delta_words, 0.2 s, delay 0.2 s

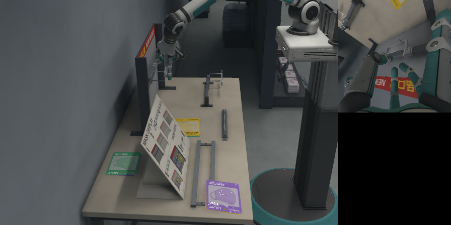R -53 692 1785, -21 86 46, -97 -25 3, 24, tips 0 -20 147, 111 -36 131, 12 16 147, -12 16 146, -113 -37 129. Base. Camera 1057, -2 48 88, 100 5 0

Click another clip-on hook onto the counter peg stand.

R right 3 up 17 away 3 tipaway 1 tipleft 2 open 1t500500499i503499497m500500500r500500500l500500500 B500500500
